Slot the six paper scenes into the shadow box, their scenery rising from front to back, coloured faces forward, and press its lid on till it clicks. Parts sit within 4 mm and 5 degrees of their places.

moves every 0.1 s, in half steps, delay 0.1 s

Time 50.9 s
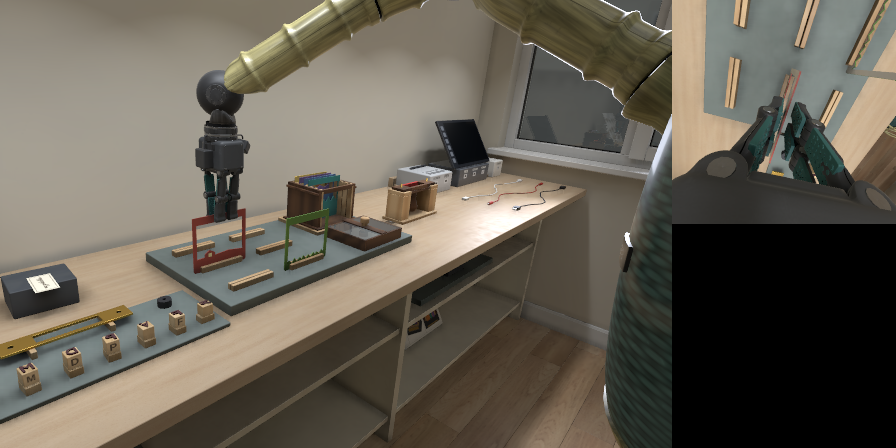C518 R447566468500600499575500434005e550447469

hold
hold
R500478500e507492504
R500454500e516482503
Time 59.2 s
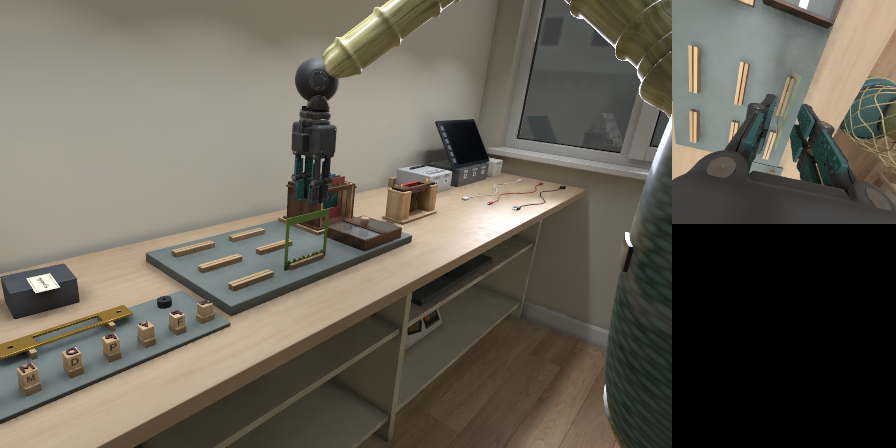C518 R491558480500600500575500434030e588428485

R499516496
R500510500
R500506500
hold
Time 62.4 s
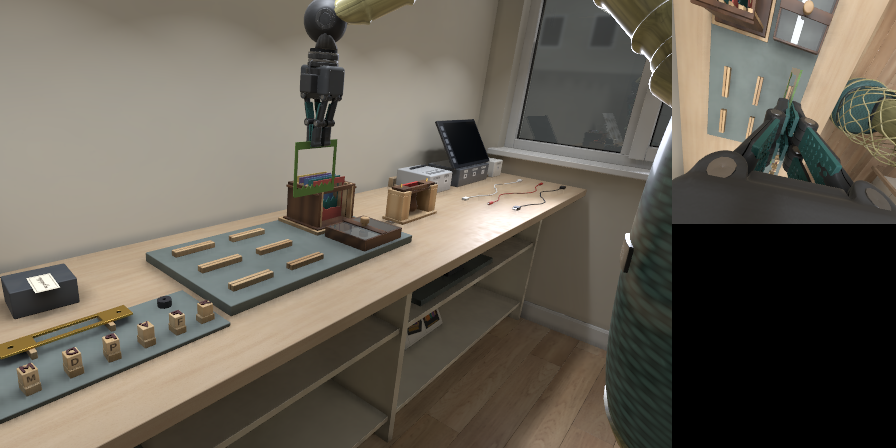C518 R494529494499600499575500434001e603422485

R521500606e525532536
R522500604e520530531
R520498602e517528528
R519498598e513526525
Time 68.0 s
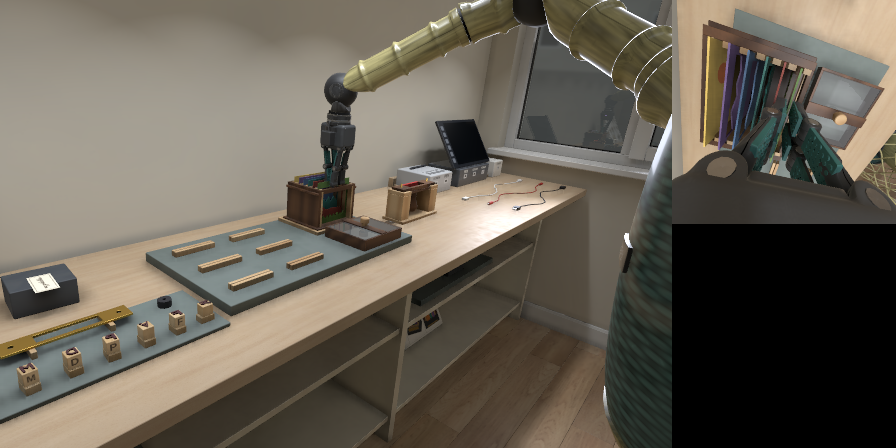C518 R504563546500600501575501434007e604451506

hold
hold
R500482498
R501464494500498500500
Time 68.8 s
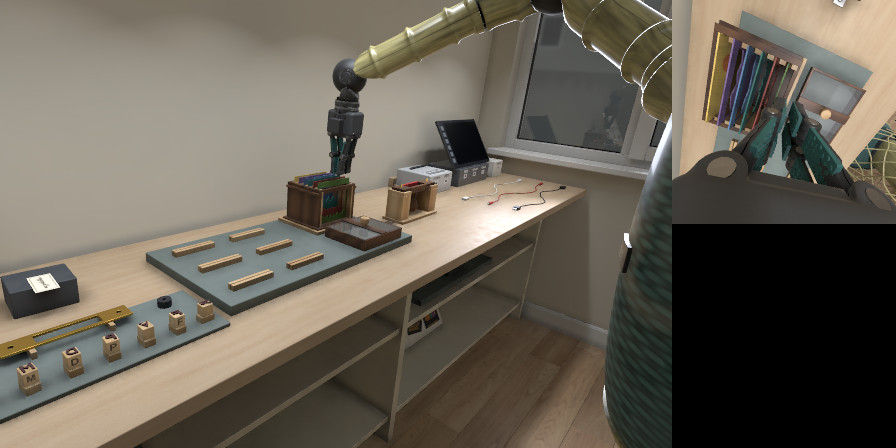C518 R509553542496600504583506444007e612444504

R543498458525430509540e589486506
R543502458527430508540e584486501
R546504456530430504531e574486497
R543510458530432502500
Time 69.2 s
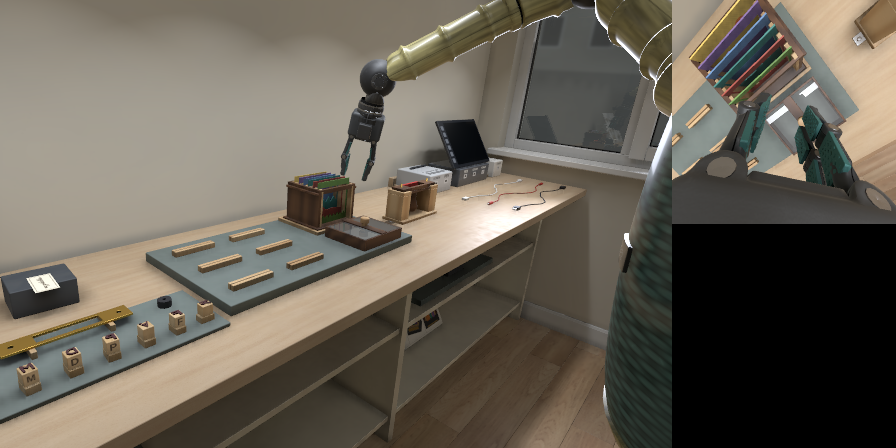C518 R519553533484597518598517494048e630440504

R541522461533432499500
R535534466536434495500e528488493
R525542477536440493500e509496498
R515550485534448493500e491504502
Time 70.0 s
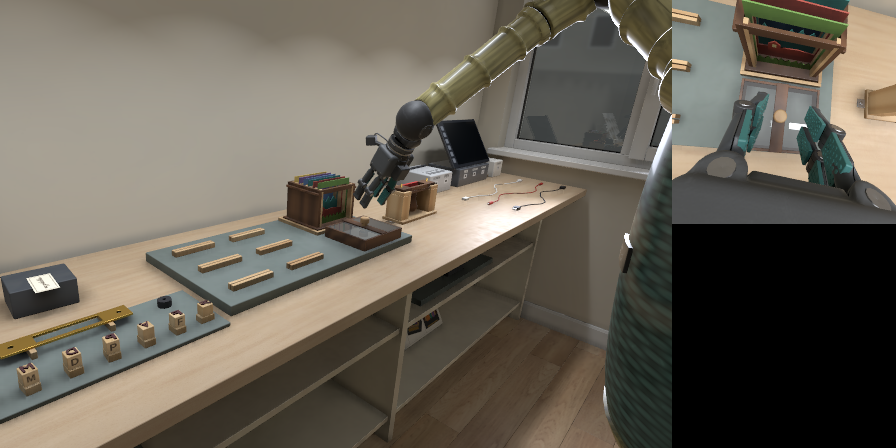C518 R528568524468587538577500564050e638439504

R498516500
R500510500
R500508500
hold
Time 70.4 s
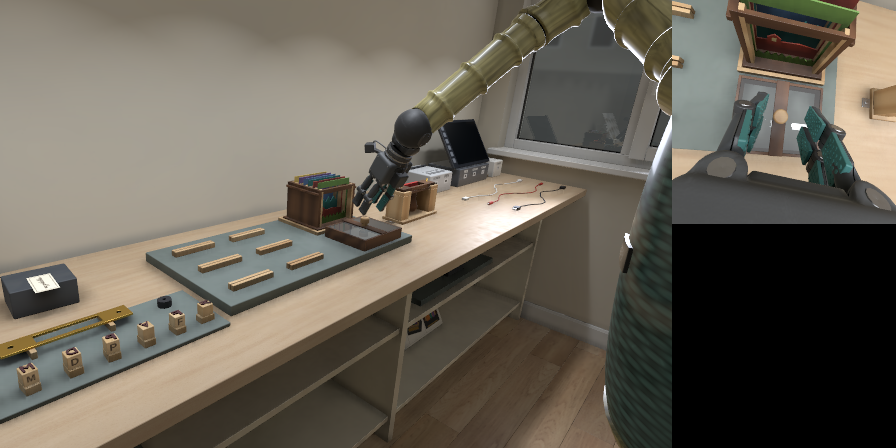C518 R528572525468587538577500564050e636442505

R498500498502500500500
hold
hold
hold
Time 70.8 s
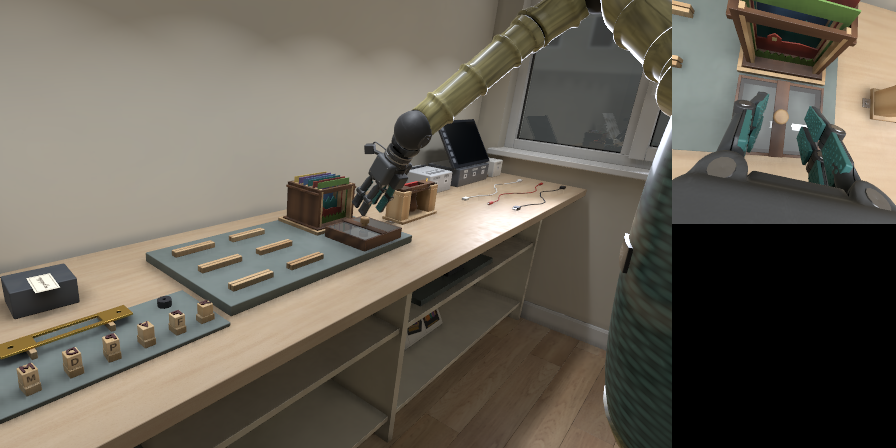C518 R528572525468587539577499564050e635442506

R495510503e496512507
R490522508
R487532512498500500500
R487532514498500500490
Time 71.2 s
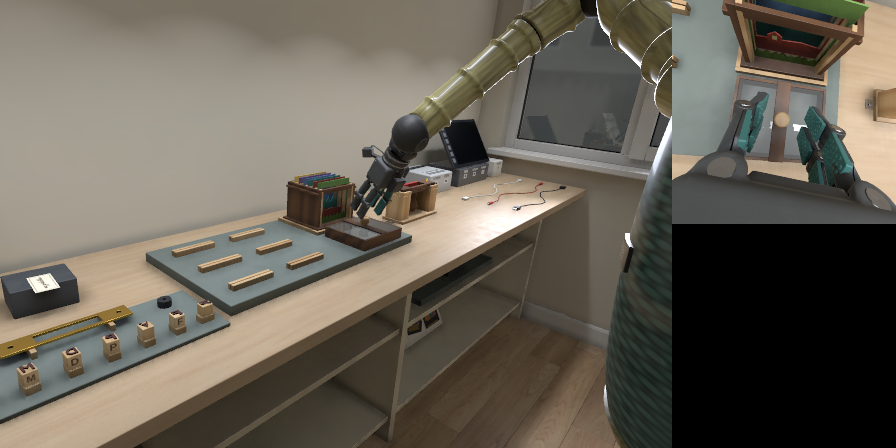C518 R526576526468587539577499564050e634444507

R490526510
R494516507
R497508504
hold
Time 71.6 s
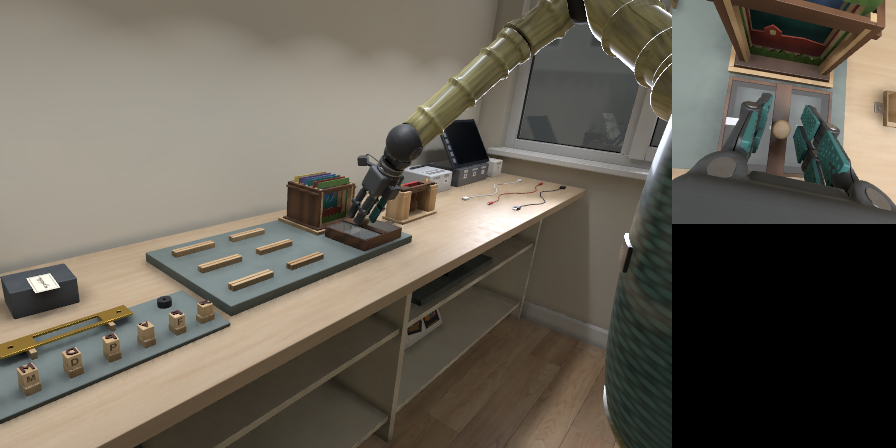C518 R525581528469587538577500564040e629447508

hold
R500498498500500502460
hold
R500500498
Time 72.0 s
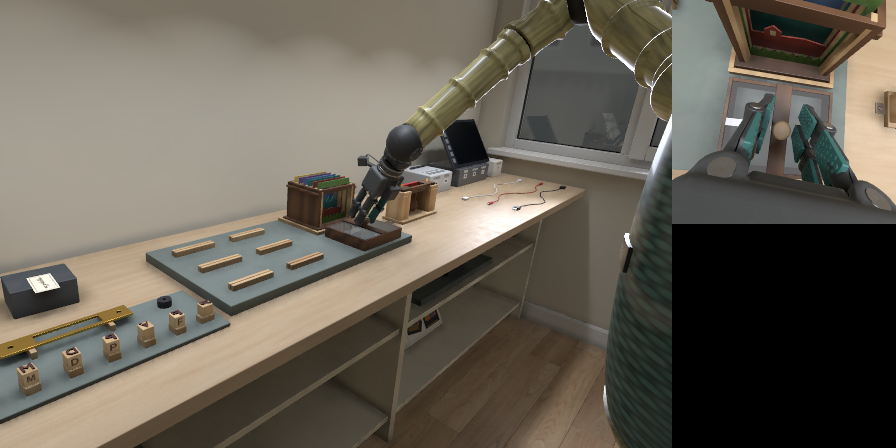C518 R524581528468587538577501564025e630448509

R498500498
hold
hold
R500480500e509492496
R500456500e517476487
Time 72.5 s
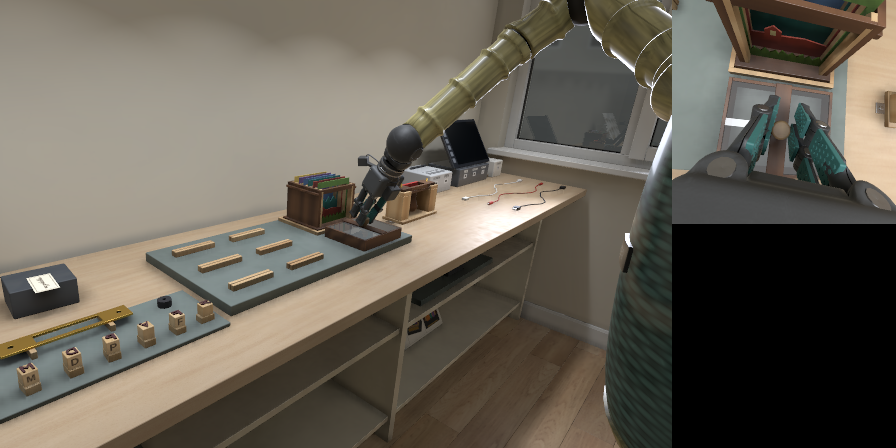C518 R524581528468587538577501564023e630448509

R500424498e524452474
R501402496e529442467
R498390498502500498500e536440464
R495392503e533448466
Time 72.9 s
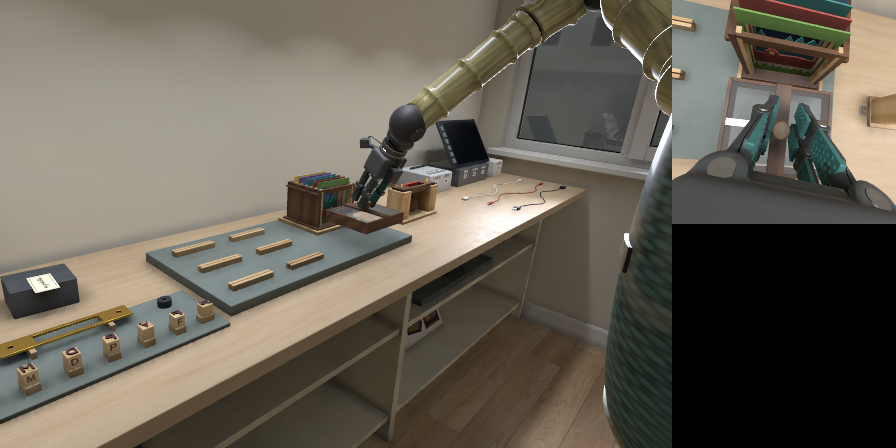C518 R525567528467587538577501564023e635439504

R482400517e520458471
R463412531e500472480
R441442549e469492494
R426474560e443512507
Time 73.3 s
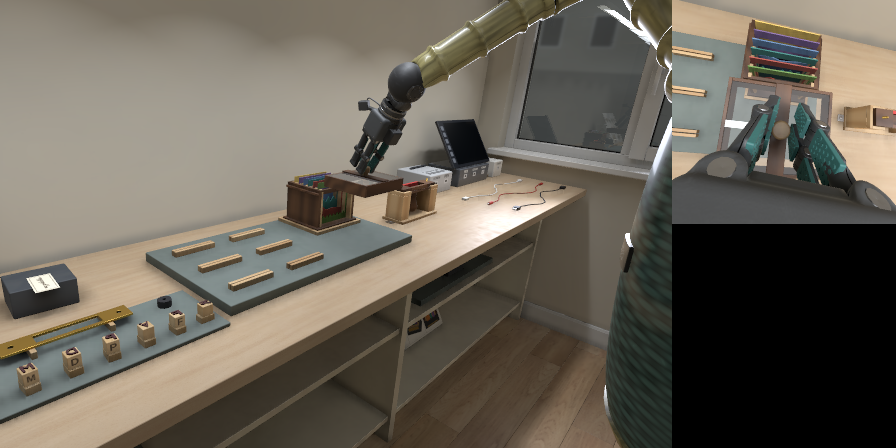C518 R521546532468587538577500564023e640430498

R424494564e434520511
R429498559e438524512
R439498551
R446502544
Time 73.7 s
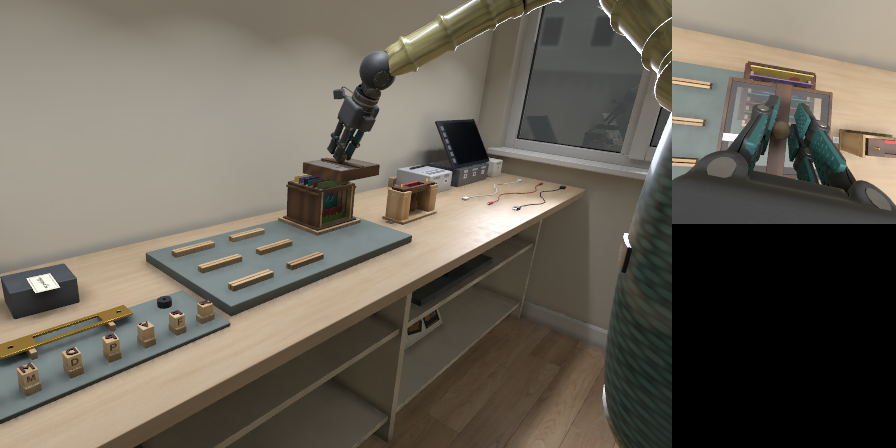C518 R505543545469587538577500564023e627434500

R456508536
R465516530
R478520518
R490520508
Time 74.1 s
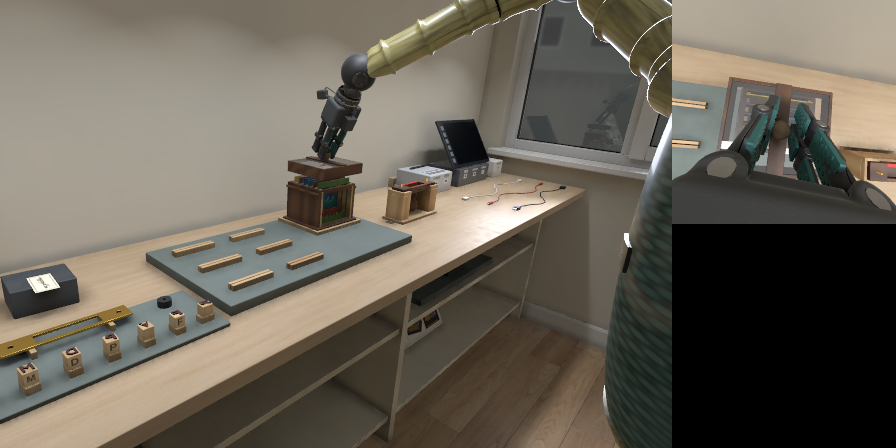C518 R496545554468587538577500564023e616439502

R498518502
R500512500e499512506
R500508498e501510506
R500504498e500504502
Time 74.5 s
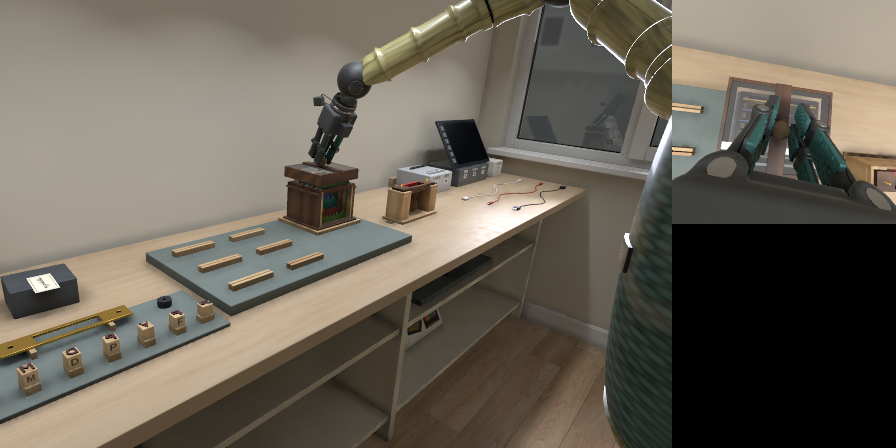C518 R494549555468587538577500564023e614441503

Re498500500
hold
R500498498
hold
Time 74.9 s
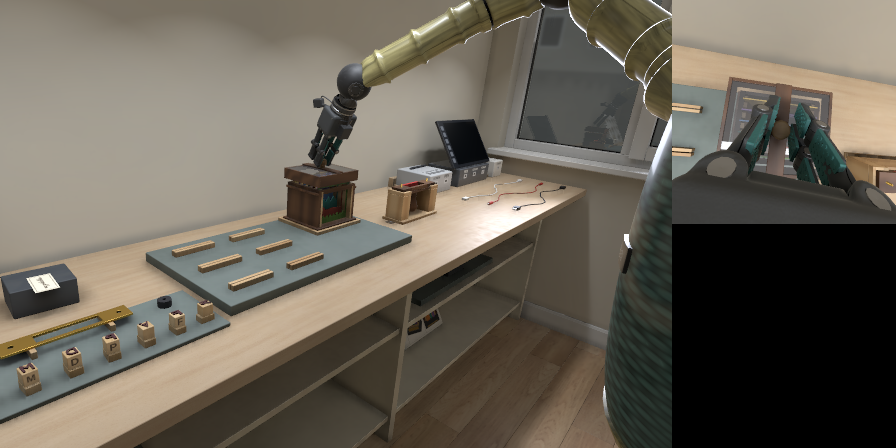C518 R494549555468587538577500564023e614442503

hold
hold
R500500498
R502504500
R504508501
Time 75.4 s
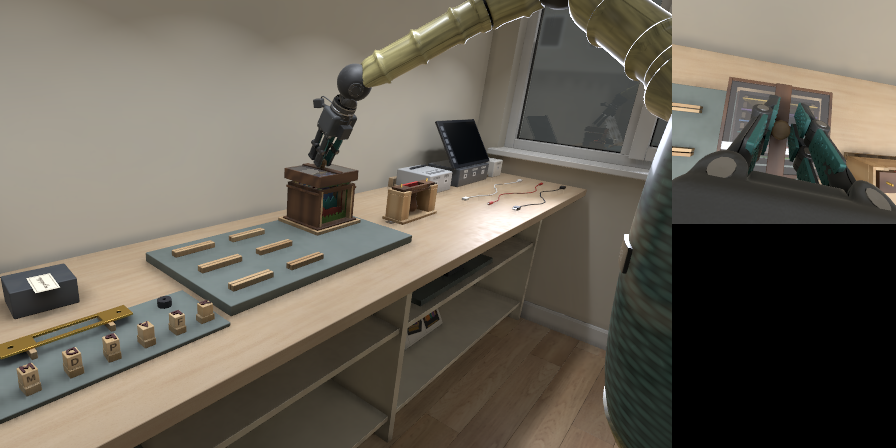C518 R494550555468587538577500564023e614442503

R504508501
R502508498
R500508498
R498510498
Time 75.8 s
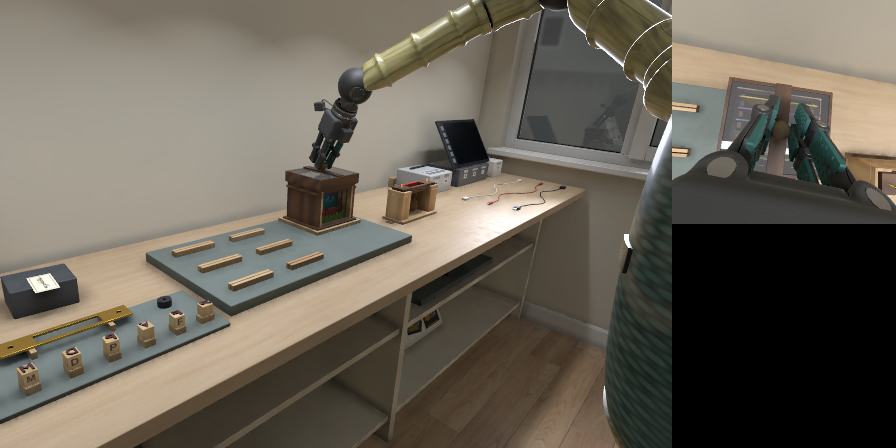C518 R495552555468587538577500564023e614442503

R498512498
R498510498
R500510498
R500516500
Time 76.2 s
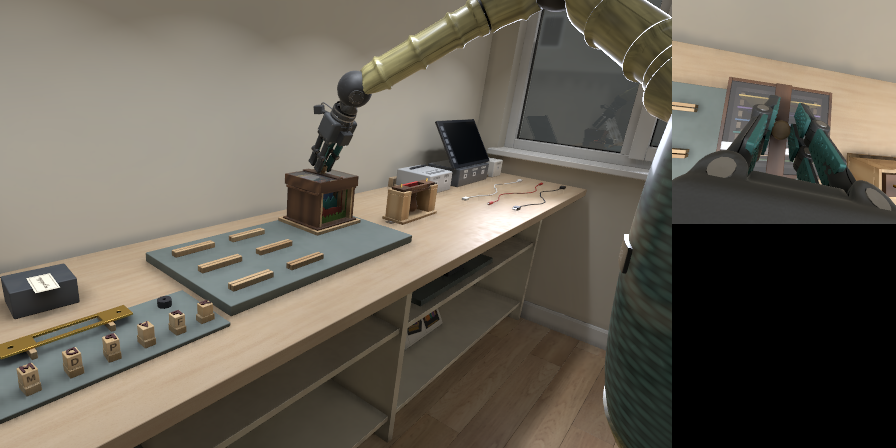C518 R495554555468587538577500564023e612443503

R500520500
R500524500
R500528500
R498502502500500500500
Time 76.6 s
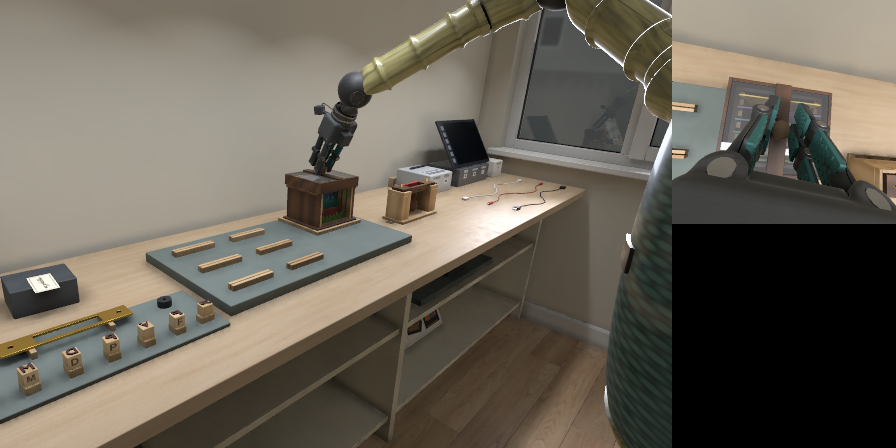C518 R495554555468586539577500564023e612443503

R500502500
hold
R498502500500500500500
R498502500
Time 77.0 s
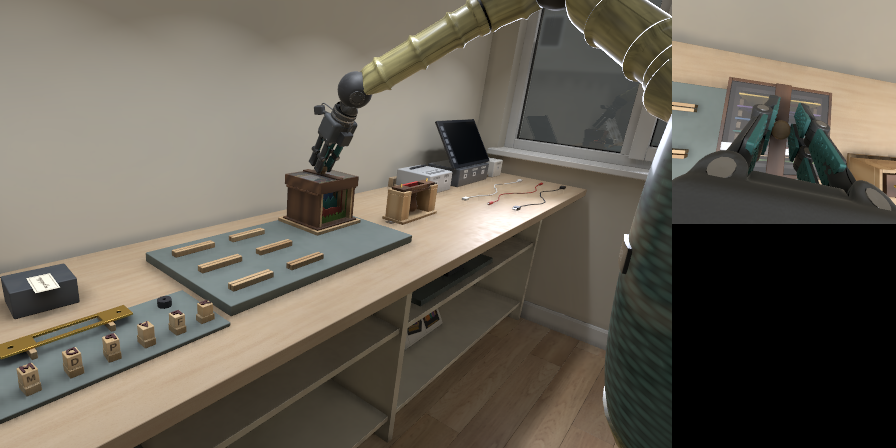C518 R495554555468586539577500564023e612442503

hold
R500498500
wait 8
R500498498500500500527
hold
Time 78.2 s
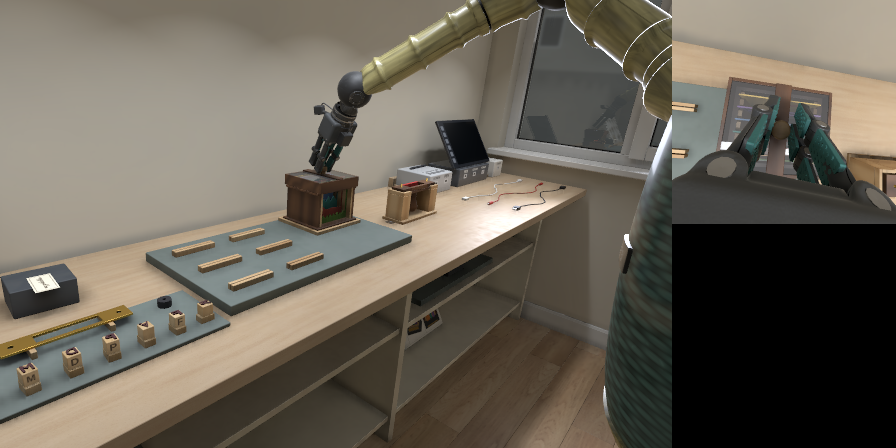C518 R495554555468587539577500564023e612442503

hold
hold
R500496498
R506484491
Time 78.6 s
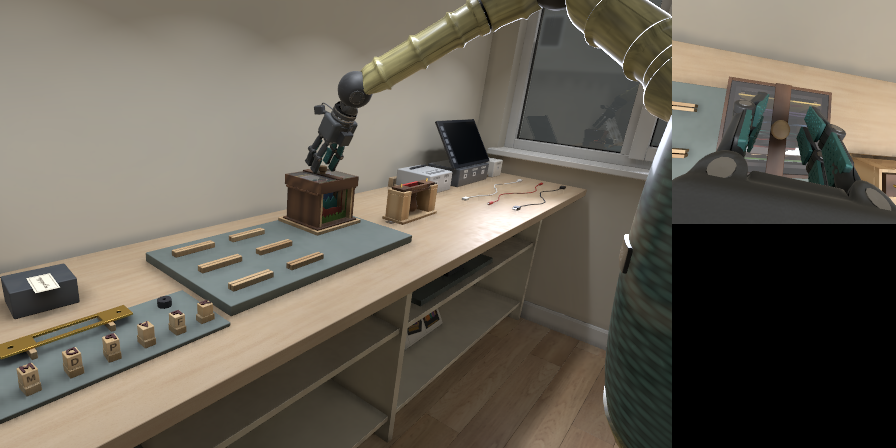C518 R495554555468587539577500564050e612442503

R514466482
R524438472
R530422465e556464487
R530418465
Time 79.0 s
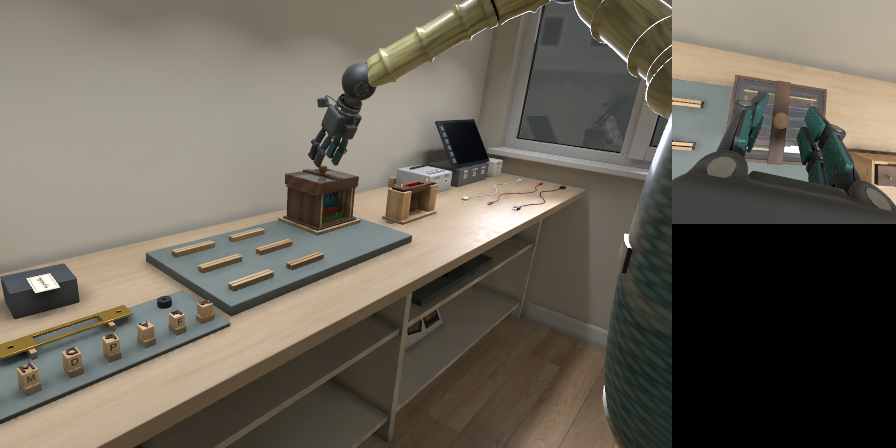C518 R498547552468586539577500564050e617438501

R526430471
R519452479
R509470486
R504488493
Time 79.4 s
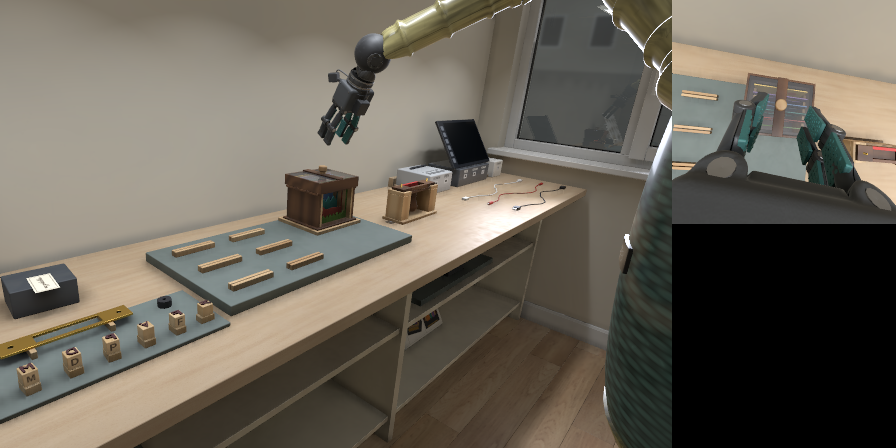C518 R503532545468586539577500564050e627431498

hold
R500500500
hold
hold
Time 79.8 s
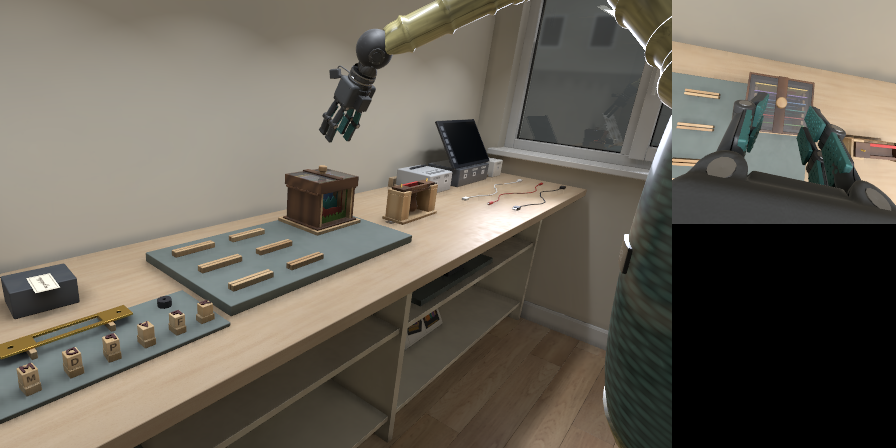C518 R504531545468587538577500564050e628430497

hold
hold
hold
hold
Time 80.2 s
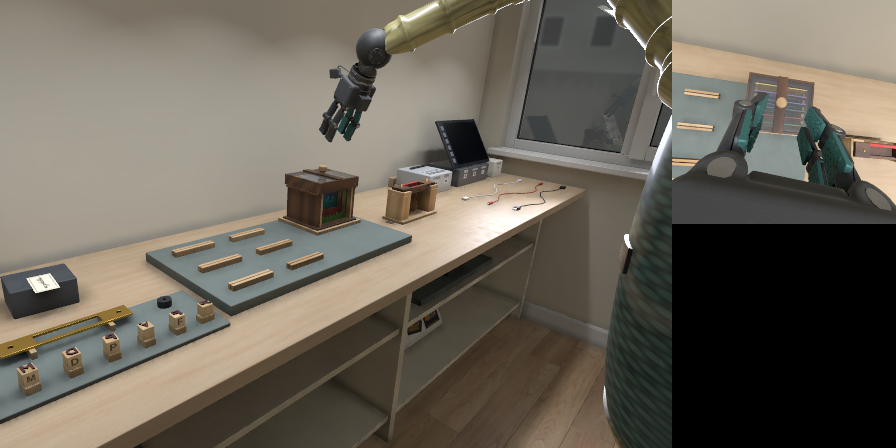C518 R504531545468587538577500564050e628430497

hold
hold
hold
hold
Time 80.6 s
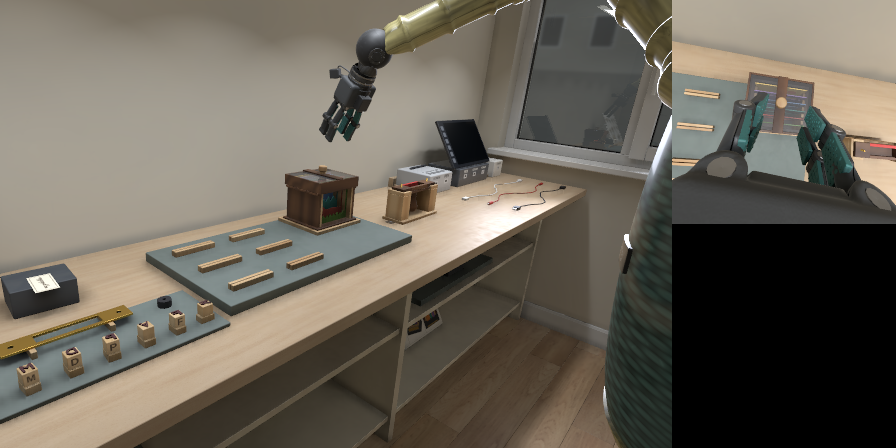C518 R504531545468587538577500564050e628430497

done
